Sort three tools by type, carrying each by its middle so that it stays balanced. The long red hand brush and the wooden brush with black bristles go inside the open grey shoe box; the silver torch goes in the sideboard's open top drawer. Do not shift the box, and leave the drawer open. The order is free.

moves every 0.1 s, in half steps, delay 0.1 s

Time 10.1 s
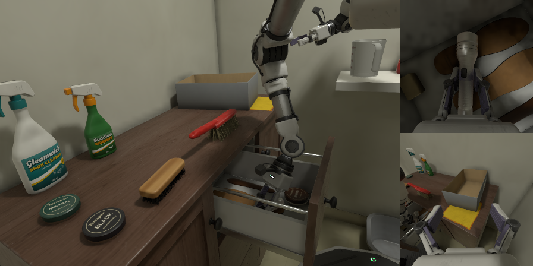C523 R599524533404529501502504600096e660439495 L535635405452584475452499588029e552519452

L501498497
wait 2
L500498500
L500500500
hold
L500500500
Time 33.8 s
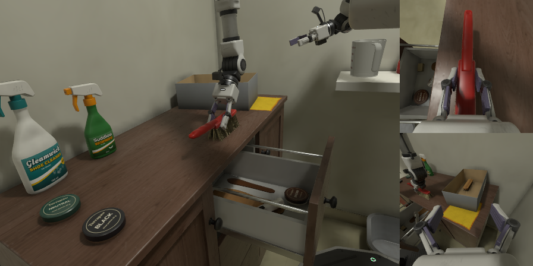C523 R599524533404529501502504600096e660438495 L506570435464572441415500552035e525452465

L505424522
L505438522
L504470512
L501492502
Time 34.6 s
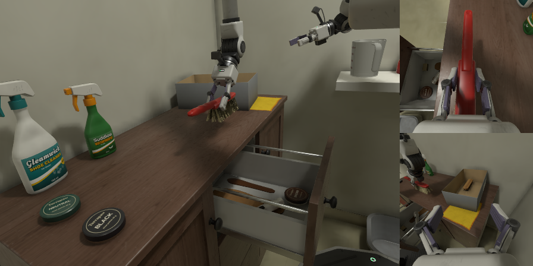C523 R599524533404529501502504600096e660438495 L506556440464572440414500552035e526439463

L505470538503520501500
L506454562500528500500
L507444573500534500500
L509438579500538500500
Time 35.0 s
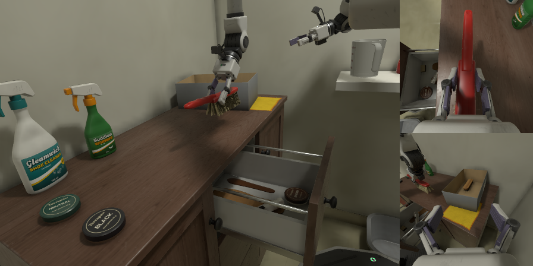C523 R599524533404529501502504600096e660438495 L507551447457572446421500562035e533434463

L507438580500540500500
L506440583500538500500
L508444587501538502500
L511452592501538502500
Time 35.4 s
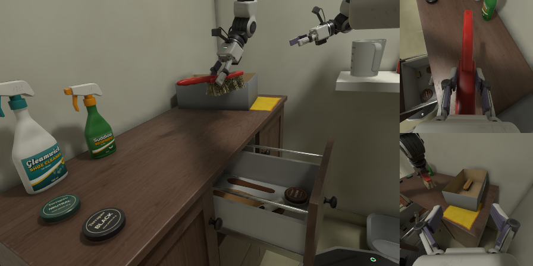C523 R599524533404529501502504600096e660438495 L509538466443572461443500582035e549423462

L513458597502540499500
L514466602502540499500
L515476603502540499500
L514488606502538499500
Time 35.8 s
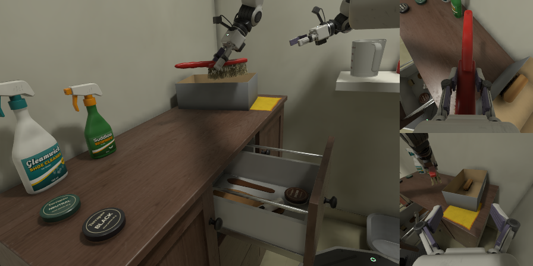C523 R599524533404529501502504600096e660438495 L511530487434572478469500595035e558422462

L516496610502538499500
L518504610503540501500
L520508609503540501500
L521510607502540499500
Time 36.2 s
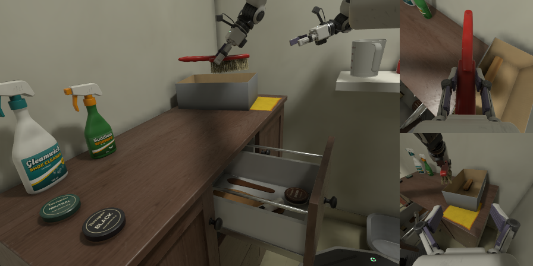C523 R599524533404529501502504600096e660438495 L514529507431572494492500600035e560426464

L521510607502540499500
L521510602502540499500
L521510598502538499500
L519514583504534498500
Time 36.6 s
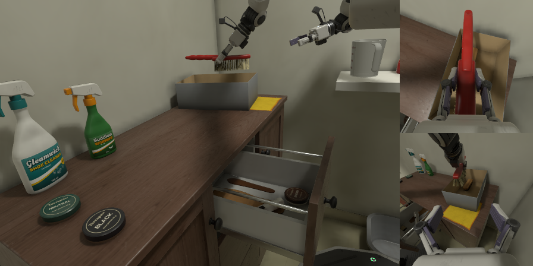C523 R599524533404529501502504600096e660438495 L519532530432572513519501598035e561436467

L516522564504528498500
L508542536502516499500
L501566511502506499500
L498590496
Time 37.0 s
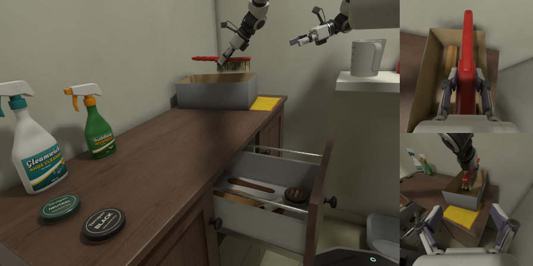C523 R599524533404529501502504600096e660438495 L522537544436572526537500593035e560445469

L499604494
L499604494
L499592494
L498566492
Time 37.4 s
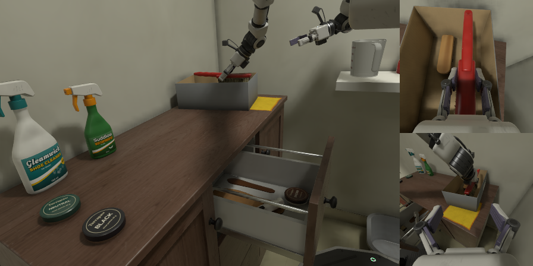C523 R599524533404529501502504600096e660438495 L523559545436572526538500592035e558468471

L498544492
L498528492
L498522492
L497510495
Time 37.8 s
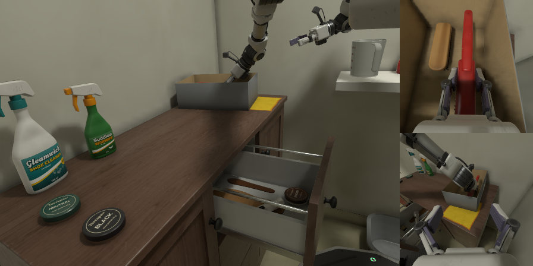C523 R599524533404529501502504600096e660438495 L522567544436572527538500592035e557475470

hold
L500496496
hold
L502496495
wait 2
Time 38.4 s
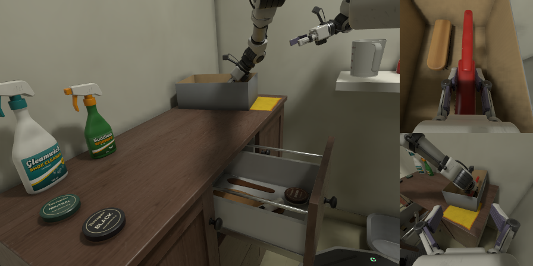C523 R599524533404529501502504600096e660438495 L522569544436572527538499592035e557477470

L499496494
hold
hold
hold
L502496495500500500519
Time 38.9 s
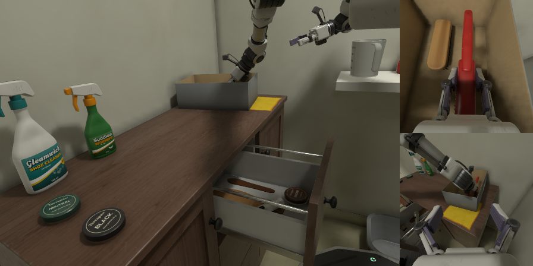C523 R599524533404529501502504600096e660438495 L522569544436572527538499593035e557477470

hold
hold
L499498494
L499488494
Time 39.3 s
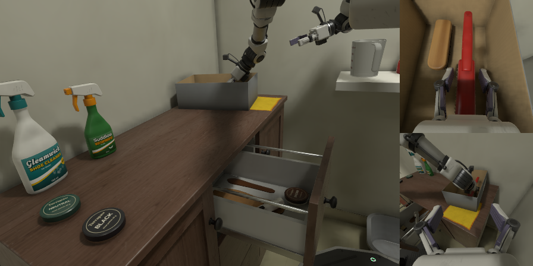C523 R599524533404529501502504600096e660438495 L522569544436572527538499593054e557477470

L497468495
L499440494
L498414488
L496398480
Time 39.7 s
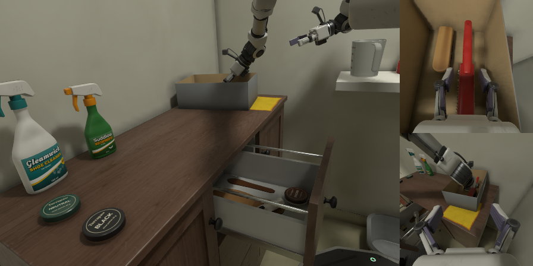C523 R599524533404529501502504600096e660438495 L522561544436572527538499592054e557469471

L491394471
L487404464499498503500
L486422462
L493438479
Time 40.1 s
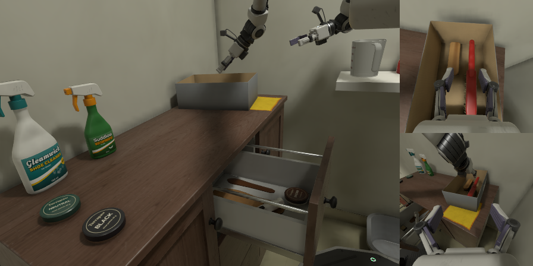C523 R599524533404529500502504600096e660438495 L520541538435571527538499592054e559446470

L503448510
L511452533
L515456537499500498500
L512464527
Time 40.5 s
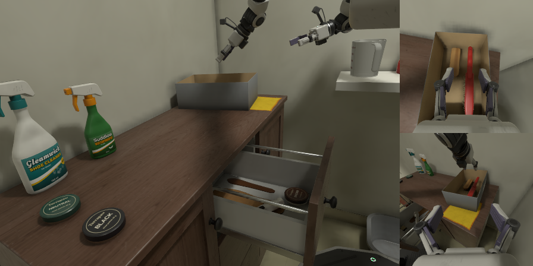C523 R599524533404529501502504600096e660438495 L522530542436572526538500593054e561438468

hold
L500492500
hold
hold
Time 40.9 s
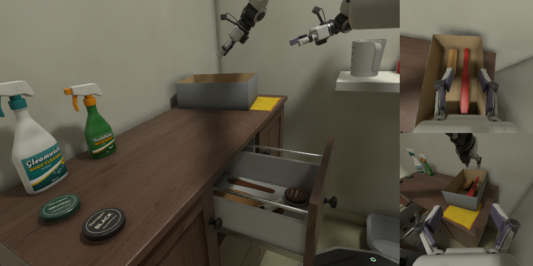C523 R599524533404529501502504600096e660438495 L522527544436572527538500593054e561438468

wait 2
L499500498
hold
L498500496
hold
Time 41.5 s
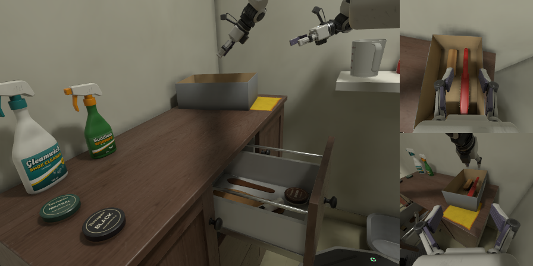C523 R599524533404529501502504600096e660438495 L522528544436572527538500593054e561438468

L498498496
hold
hold
hold
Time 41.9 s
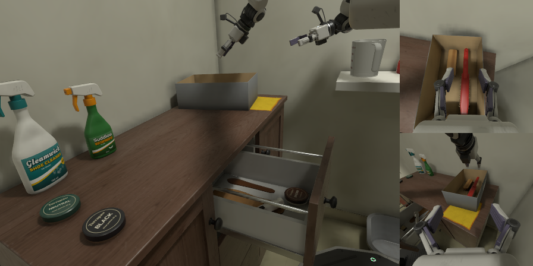C523 R599524533404529501502504600096e660438495 L522528544436572527538500593054e561438468

hold
hold
hold
hold
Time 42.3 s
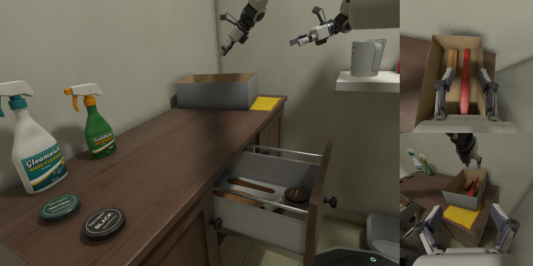C523 R599524533404529501502504600096e660438495 L522528544436572527538500593054e561438468

done
